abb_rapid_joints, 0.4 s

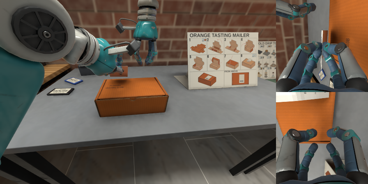R joints 87 17 -66 56 84 -92 94, 545 -22 948, -1 4 -100, 78 -63 -3, 30, tips 0 -22 123, 21 0 123, 0 22 123, -21 0 123. L joints 21 6 -34 128 -10 -85 82, 467 69 951, 83 -24 -50, -49 -73 -47, 0, tips 0 7 123, 6 0 122, 0 -7 121, -6 0 122. Torso joints 432. Base. Head 0 33. Camera 165 0 1044, 84 0 -54, 0 -100 0
T_ROB_R: MoveAbsJ [87.5,16.9,-65.9,56.1,84.2,-91.7,94.1], vmax, fine, tool0;
T_ROB_R: g_MoveTo 30.0;
T_ROB_R: Set_thumb [0.0,-21.6,123.2];
T_ROB_R: Set_index [21.3,0.0,123.0];
T_ROB_R: Set_middle [0.0,21.8,123.1];
T_ROB_R: Set_ring [-20.9,0.0,122.8];
T_ROB_L: MoveAbsJ [21.0,5.7,-33.7,127.9,-9.9,-85.0,82.1], vmax, fine, tool0;
T_ROB_L: g_MoveTo 0.4;
T_ROB_L: Set_thumb [0.0,6.8,122.7];
T_ROB_L: Set_index [5.6,0.0,122.4];
T_ROB_L: Set_middle [0.0,-7.0,121.3];
T_ROB_L: Set_ring [-6.0,0.0,122.3];
Set_torso [431.6];
Set_base [0.0,0.0,0.0];
Set_head [0.1,32.9];

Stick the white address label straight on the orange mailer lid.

T_ROB_R: MoveAbsJ [90.0,9.9,-67.4,48.7,83.3,-92.2,94.1], vmax, fine, tool0;
T_ROB_R: g_MoveTo 29.7;
T_ROB_R: Set_thumb [0.0,-21.3,123.3];
T_ROB_R: Set_index [21.3,0.0,122.7];
T_ROB_R: Set_middle [0.0,22.1,122.8];
T_ROB_R: Set_ring [-21.3,0.0,122.9];
T_ROB_L: MoveAbsJ [20.5,0.3,-42.0,120.4,-19.6,-78.8,86.7], vmax, fine, tool0;
T_ROB_L: g_MoveTo 0.0;
T_ROB_L: Set_thumb [0.0,-3.2,116.7];
T_ROB_L: Set_index [-7.3,0.0,114.5];
T_ROB_L: Set_middle [0.0,1.9,116.4];
T_ROB_L: Set_ring [6.0,0.0,115.3];
Set_head [-0.1,32.9];
